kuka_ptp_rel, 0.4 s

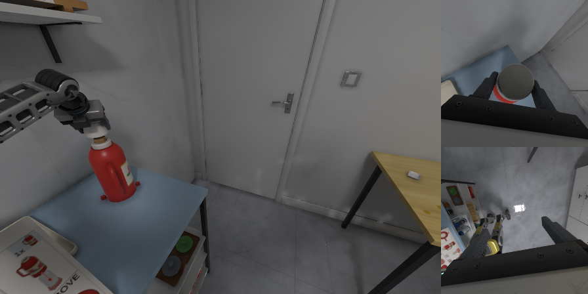R joints -7 128 33 83 -51 113 -165, 345 -397 529, 0 0 -100, 0 -100 0, 110. L joints 73 74 -55 77 -123 77 39, 521 604 319, 47 39 -79, 64 -77 0, 69. Torso joints 468. Base. Head 16 31. Camera 126 25 565, 82 24 -52, 28 -96 0

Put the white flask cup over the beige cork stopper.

L: PTP_REL {A1 -3.14, A2 0.80, A3 -0.75, A4 0.65, A5 0.19, A6 -3.41, A7 1.65}
L: GRIP(58.7)
